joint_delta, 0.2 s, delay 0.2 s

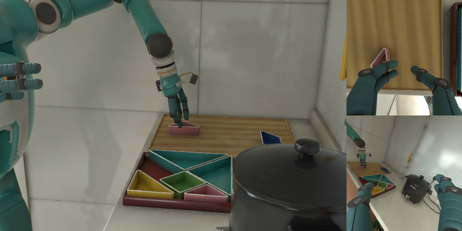R joints 23 45 10 125 98 -54 39, 443 -161 338, 48 88 -7, 81 -41 42, 126, tips 0 -75 146, 12 74 147, -12 74 147. L joints 33 106 -48 124 -109 60 -27, 346 481 81, 20 20 -96, 35 -93 -13, 26, tips 0 23 145, 12 -21 146, -12 -21 146. Torso joints 478. Base. Camera 1003 -600 521, -51 80 -32, 84 54 1

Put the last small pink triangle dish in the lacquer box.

L471515481446515479500501t500500500i500500500m500500500 B500500500
